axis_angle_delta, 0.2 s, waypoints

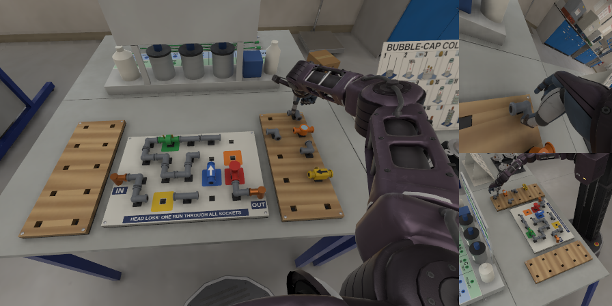R 607 -451 53, 0 0 -100, 51 -86 0, 34, tips 12 8 105, 12 70 106, 5 37 62, -8 34 55, -18 33 50. Base. Head -18 53. Camera 122 -26 555, 58 -19 -80, -31 -95 0

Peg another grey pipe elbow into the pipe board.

position: -0.1 0.1 -1.3; gripper: 2.8; thumb: 0.0 0.4 0.0; index: 0.0 -0.4 0.0; middle: 0.0 0.0 0.0; little: 0.0 0.0 0.0
base: 0.0 0.0 0.0
